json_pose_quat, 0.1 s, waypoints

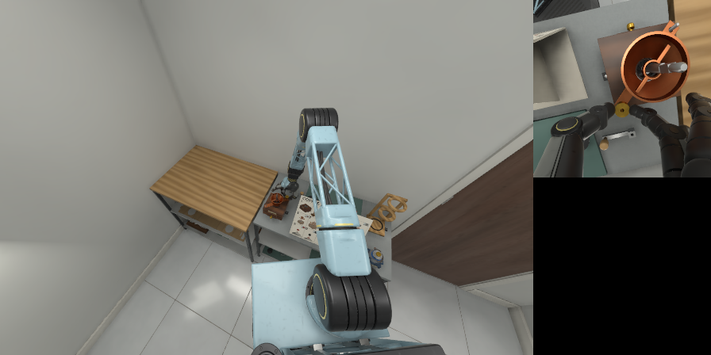R 715 -9 130, -5 9 -99, 70 72 3, 22, tips 0 -24 176, 30 109 169, 0 22 178, -30 109 169. Base. Camera 17 197 1187, 64 -5 -77, -8 -100 0
{"arm": {"position": [0.715, -0.009, 0.130], "rotation": [0.038, -0.376, -0.925, -0.032], "gripper": 0.022, "thumb": [0.000, -0.024, 0.176], "index": [0.030, 0.109, 0.169], "middle": [0.000, 0.022, 0.178], "ring": [-0.030, 0.109, 0.169]}, "base": [0.000, 0.000, 0.000]}

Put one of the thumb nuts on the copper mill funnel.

{"arm": {"position": [0.715, -0.010, 0.117], "rotation": [0.033, -0.380, -0.924, -0.030], "gripper": 0.006, "thumb": [0.000, -0.021, 0.176], "index": [0.030, 0.108, 0.169], "middle": [0.000, 0.017, 0.177]}}
